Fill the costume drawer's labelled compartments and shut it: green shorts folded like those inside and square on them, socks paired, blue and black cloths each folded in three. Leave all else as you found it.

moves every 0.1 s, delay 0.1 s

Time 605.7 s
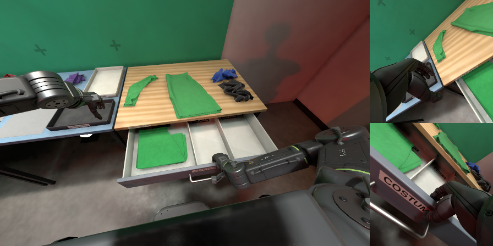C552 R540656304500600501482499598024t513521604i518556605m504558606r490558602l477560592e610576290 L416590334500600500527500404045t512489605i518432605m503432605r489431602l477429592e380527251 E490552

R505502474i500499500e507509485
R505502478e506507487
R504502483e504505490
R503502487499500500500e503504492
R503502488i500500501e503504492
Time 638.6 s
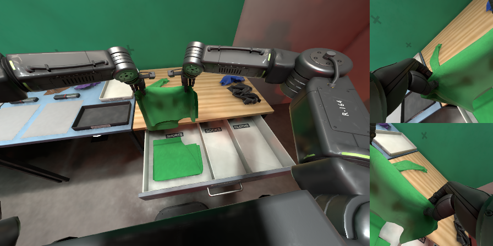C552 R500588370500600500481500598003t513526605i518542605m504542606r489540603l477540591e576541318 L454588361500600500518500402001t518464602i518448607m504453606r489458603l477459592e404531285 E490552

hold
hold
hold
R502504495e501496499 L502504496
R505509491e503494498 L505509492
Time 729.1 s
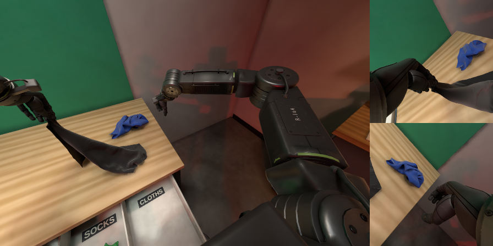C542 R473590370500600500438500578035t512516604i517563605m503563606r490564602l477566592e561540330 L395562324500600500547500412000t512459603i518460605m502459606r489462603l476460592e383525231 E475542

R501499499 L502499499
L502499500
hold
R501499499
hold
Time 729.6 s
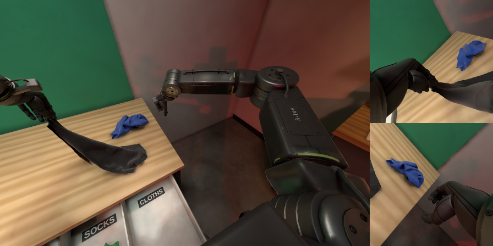C542 R473590370500600500438500578035t512516604i517563605m503563606r490564602l477566592e561540330 L395562325500600500547500412000t512459603i518460605m502459606r489462603l476460592e384525231 E475542

hold
hold
E508499
E532498
E564496
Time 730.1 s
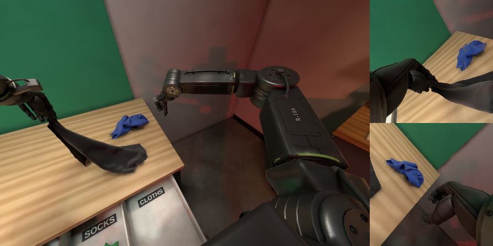C542 R474590370500600500438500579035t512516604i517563605m503563606r490564602l477566592e562540330 L396562325500600500547500412000t512459603i518460605m502459606r489462603l476460592e384525232 E475542

E590494
E599493
E586494
E555496
hold
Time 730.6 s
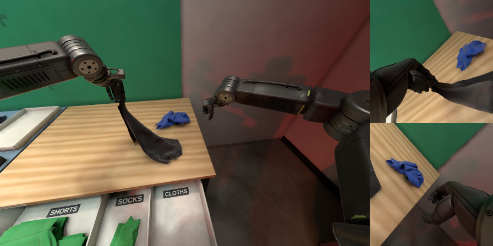C540 R534590368500600500476500597035t512516604i517563605m503563606r490564602l477566592e597540296 L444563360500600500507500400000t512459603i518460605m502459606r489462603l476460592e395526279 E499540

hold
hold
hold
hold
hold
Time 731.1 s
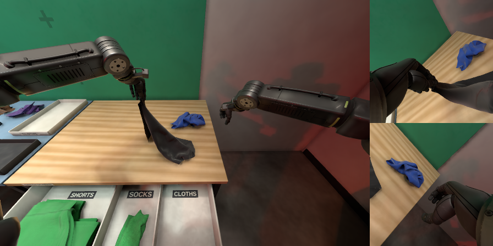C540 R547591365500600500485500599035t512516604i517563605m503563606r490564602l477566592e603541287 L457563364500600500497500400000t512459603i518460605m502459606r489462603l476460592e400526289 E505540

hold
hold
hold
hold
hold
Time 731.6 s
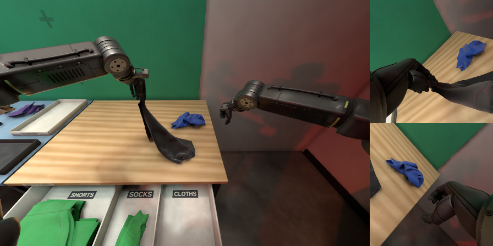C540 R547591365500600500485500599035t512516604i517563605m503563606r490564602l477566592e603541287 L457563364500600500497500400000t512459603i518460605m502459606r489462603l476460592e400526289 E505540

hold
hold
hold
hold
hold
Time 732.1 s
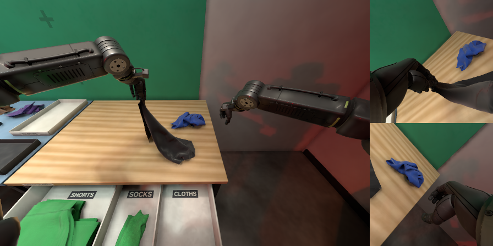C540 R547591365500600500485500599035t512516604i517563605m503563606r490564602l477566592e603541287 L457563364500600500497500400000t512459603i518460605m502459606r489462603l476460592e400526289 E505540

hold
hold
hold
hold
hold
hold
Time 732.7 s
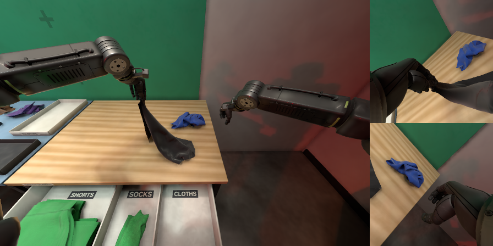C540 R547591365500600500485500599035t512516604i517563605m503563606r490564602l477566592e603541287 L457563364500600500497500400000t512459603i518460605m502459606r489462603l476460592e400526289 E505540

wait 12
R488507488500502500500t500501500i500498500m500498499r500499500l500498500
R476515476500504500500t500505500e495499504
R468520469500505500500t500501500m500499500
R466520467500505500500t500505499i500498500m500499500
R466521467500505500500t500499500i500500501m500500501
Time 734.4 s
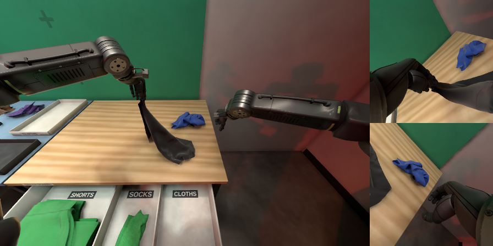C540 R538596357500600500490500599031t513518604i517561605m503562605r490563602l476564592e602540288 L457563364500600500497500400000t512459603i518460605m502459606r489462603l476460592e400526289 E505540

R466521467500505500500i500501500
R466522467500506500500i500501500
R466521467500506500500e478504516
R466521467499505500500e472498517
R469520470499505500500e469490516
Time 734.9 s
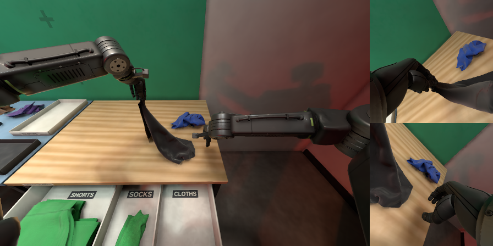C540 R523606342500600501499499600031t512518604i517562605m503562606r490563602l476564592e595543294 L457563364500600500497500400000t512459603i518460605m502459606r489462603l476460592e400526289 E505540

R479513479e475490511
hold
hold
R501500499
R501500499
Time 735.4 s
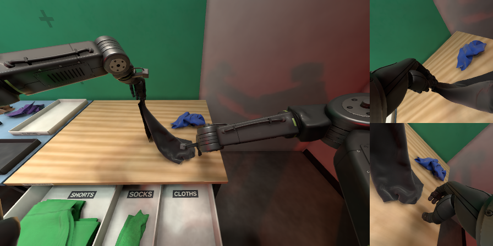C540 R516610335500600500502500600032t512518604i517562605m503562606r490563602l476564592e586540298 L457563364500600500497500400000t512459603i518460605m502459606r489462603l476460592e400526289 E505540

hold
hold
hold
hold
R489505500501494500500t500502500i500497500m500497499r500497500l500497500
R478510500501489500500t501506499
